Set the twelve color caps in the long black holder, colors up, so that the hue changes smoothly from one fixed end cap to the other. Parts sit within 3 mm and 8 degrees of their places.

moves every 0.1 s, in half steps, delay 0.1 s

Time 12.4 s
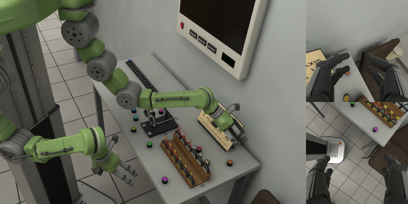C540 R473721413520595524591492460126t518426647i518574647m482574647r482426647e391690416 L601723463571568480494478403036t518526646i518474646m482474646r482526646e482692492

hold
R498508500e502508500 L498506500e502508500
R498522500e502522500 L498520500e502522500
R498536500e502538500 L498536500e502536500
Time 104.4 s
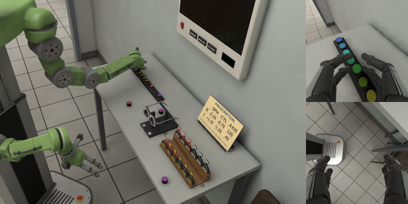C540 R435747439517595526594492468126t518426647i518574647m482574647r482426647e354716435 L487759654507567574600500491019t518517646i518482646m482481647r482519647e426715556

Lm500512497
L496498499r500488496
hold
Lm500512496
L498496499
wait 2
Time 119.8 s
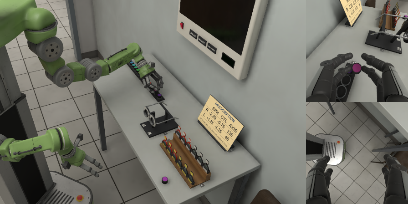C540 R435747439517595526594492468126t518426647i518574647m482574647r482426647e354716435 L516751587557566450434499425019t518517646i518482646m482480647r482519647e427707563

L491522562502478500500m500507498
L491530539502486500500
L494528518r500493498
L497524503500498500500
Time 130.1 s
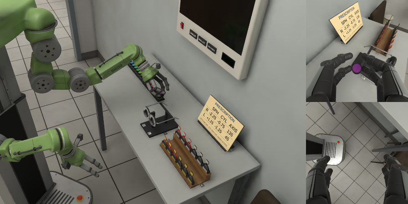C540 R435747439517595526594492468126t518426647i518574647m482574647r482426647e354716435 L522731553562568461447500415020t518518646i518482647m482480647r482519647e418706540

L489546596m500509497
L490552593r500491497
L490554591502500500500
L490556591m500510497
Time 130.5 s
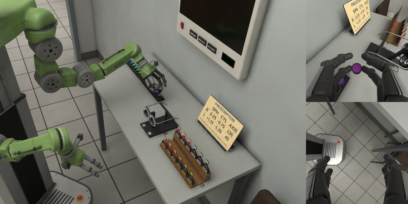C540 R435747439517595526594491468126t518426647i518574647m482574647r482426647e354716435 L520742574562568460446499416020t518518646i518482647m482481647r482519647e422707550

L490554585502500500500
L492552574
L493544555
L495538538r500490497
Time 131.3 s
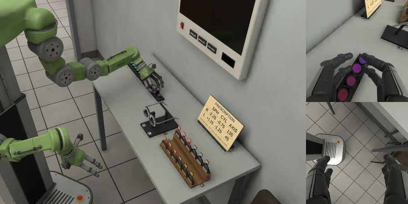C540 R435747439517595526594492468126t518426647i518574647m482574647r482426647e354716435 L518759593562568460446500416020t518518646i518482647m482481647r482519647e427707562

Le500514502
Lm500511496e502514501
Lm500512496
hold
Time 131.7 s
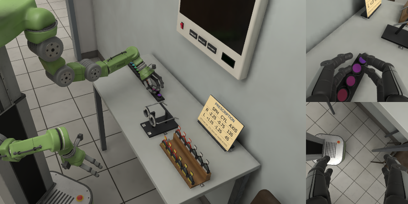C540 R435747439517595526594492468126t518426647i518574647m482574647r482426647e354716435 L518759593562568461446500416020t518518646i518482647m482481647r482519647e427708562

Lr500488497
hold
L495496497
Lm500512496r500487496
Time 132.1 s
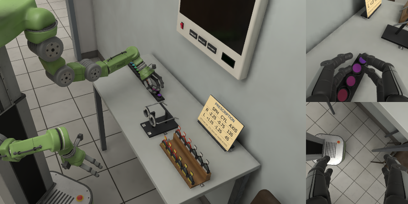C540 R435747439517595526594492468126t518426647i518574647m482574647r482426647e354716435 L518759592562568461446500416020t518518646i518482647m482481647r482519647e426708562

hold
Lr500487495
Lm500513496
hold
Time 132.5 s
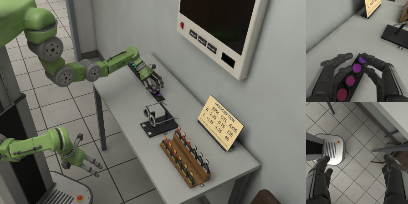C540 R435747439517595526594492468126t518426647i518574647m482574647r482426647e354716435 L518759592562568461446500416020t518518646i518482647m482481647r482519647e426708561

L498500499r500487495
L496506499
L496512499t500502500i500498500m500512496r500489495
L498514499
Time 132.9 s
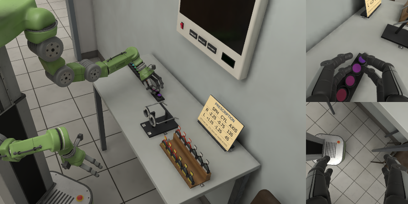C540 R435747439517595526594492468126t518426647i518574647m482574647r482426647e354716435 L518761592562568461446500416020t518518646i518482647m482481647r482519647e426709561

L498512499t500506500i500495500m500507496r500493496
L498508499t500507500i500493500m500504496r500497496
L498504500m500502497r500498497
Lm500501498r500499498
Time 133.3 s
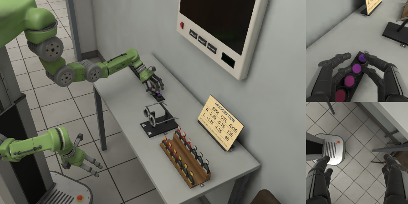C540 R435747439517595526594492468126t518426647i518574647m482574647r482426647e354716435 L518763592562568461446500416034t518525647i518476647m482480645r482520645e426709562

Lm500500499r500500499
Lm500499500r500501500
Lm500499500r500502500
Lm500498501r500502501
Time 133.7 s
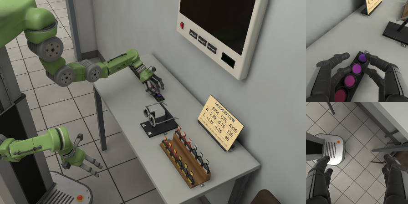C540 R435747439517595526594492468126t518426647i518574647m482574647r482426647e354716435 L518763592562568461446500416036t518526647i518474647m482479645r482521644e426709562

L496482499m500496501r500504502
L493454498m500496502r500504502
L483436492500502500500m500496501e487498489
L466432482m500498501
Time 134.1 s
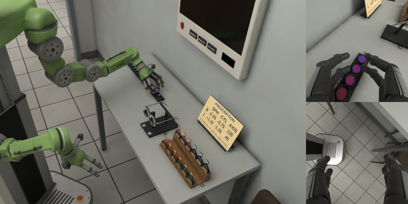C540 R435747439517595526594492468126t518426647i518574647m482574647r482426647e354716435 L517755592562568461446500416036t518526647i518474647m482475646r482525646e425709560

L448442472
L431456464
L424470461
L424478461
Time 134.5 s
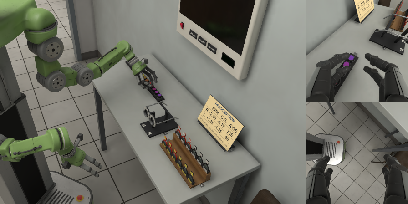C540 R435747439517595526594492468126t518426647i518574647m482574647r482426647e354716435 L503746585562568461446501416036t518526647i518474647m482474647r482525646e414711551

L438480468
L459476477
L476478487
hold
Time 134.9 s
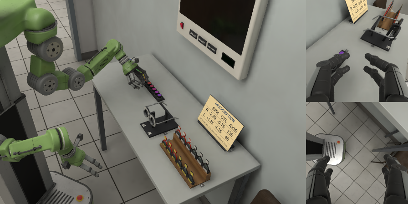C540 R435747439517595526594492468126t518426647i518574647m482574647r482426647e354716435 L494741580562568461446500416036t518526647i518474647m482474647r482525646e408711545

hold
L498498499
hold
hold
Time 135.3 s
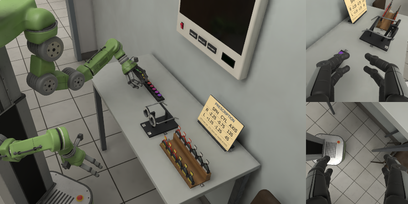C540 R435747439517595526594492468126t518426647i518574647m482574647r482426647e354716435 L493741580561568460446500416036t518526647i518474647m482474647r482525646e408710545

hold
hold
hold
hold
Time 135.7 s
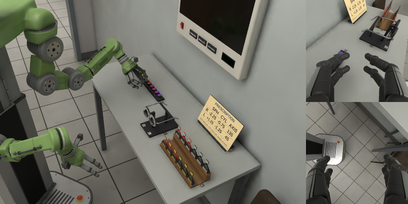C540 R435747439517595526594492468126t518426647i518574647m482574647r482426647e354716435 L493741580561568460446500416036t518526647i518474647m482474647r482525646e408710545

hold
hold
hold
hold
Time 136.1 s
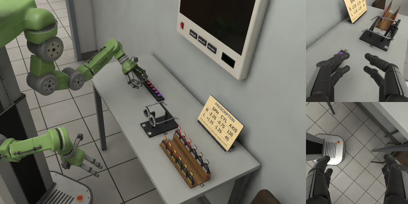C540 R435747439517595526594492468126t518426647i518574647m482574647r482426647e354716435 L493741580561568460446500416036t518526647i518474647m482474647r482525646e408710545

done
